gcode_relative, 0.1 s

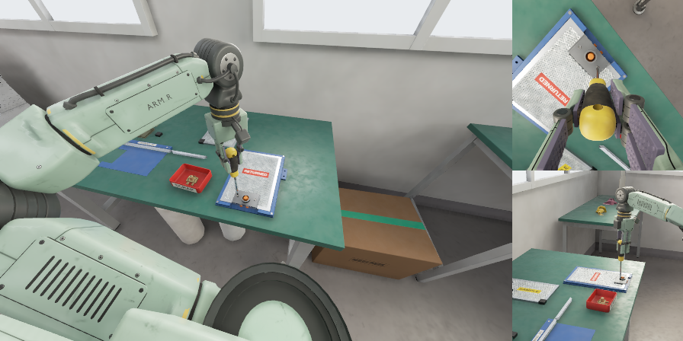R 563 166 192, 0 0 -100, -73 68 0, 31. Base. Head 13 47. Camera 234 18 531, 67 16 -73, 23 -97 0

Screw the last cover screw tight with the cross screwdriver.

G91 G1 X-1.5 Y0.4 Z0.2 A0.0 B-0.1 C12.1 S21.6
